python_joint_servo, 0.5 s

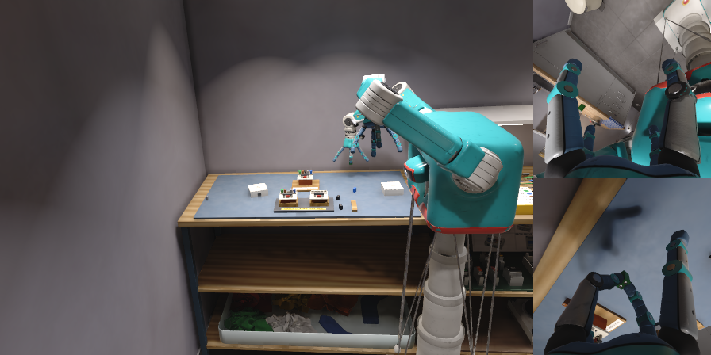R joints 41 102 -78 74 -63 59 68, 294 -718 110, 0 0 -100, 5 100 0, 4, tips 0 -7 121, 82 0 119, 0 11 122, -85 0 117. L joints 125 27 -74 100 -50 115 9, 271 60 426, 1 50 -87, -1 -87 -50, 126, tips 0 73 123, 73 0 123, 0 -73 123, -73 0 123. Torso joints 537. Base. Camera 445 1368 864, 13 -92 -37, -99 -11 -7
right.servo_j([0.708, 1.780, -1.364, 1.283, -1.092, 1.024, 1.180])
right.gripper.move(0.004)
right.move_thumb(0.000, -0.007, 0.121)
right.move_index(0.082, 0.000, 0.119)
right.move_middle(0.000, 0.011, 0.122)
right.move_ring(-0.085, 0.000, 0.117)
left.servo_j([2.177, 0.469, -1.295, 1.740, -0.876, 2.008, 0.165])
left.gripper.move(0.126)
left.move_thumb(0.000, 0.073, 0.123)
left.move_index(0.073, 0.000, 0.123)
left.move_middle(0.000, -0.073, 0.123)
left.move_ring(-0.073, 0.000, 0.123)
torso.move(0.537)
base.move(0.000, 0.000, 0.000)

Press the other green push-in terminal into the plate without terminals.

right.servo_j([0.918, 1.684, -1.355, 1.556, -1.353, 1.105, 0.956])
right.gripper.move(0.000)
right.move_thumb(0.000, 0.025, 0.090)
right.move_index(0.085, 0.000, 0.117)
right.move_middle(0.000, -0.032, 0.069)
right.move_ring(-0.077, 0.000, 0.121)
left.servo_j([2.179, 0.471, -1.293, 1.738, -0.874, 2.011, 0.163])
torso.move(0.535)
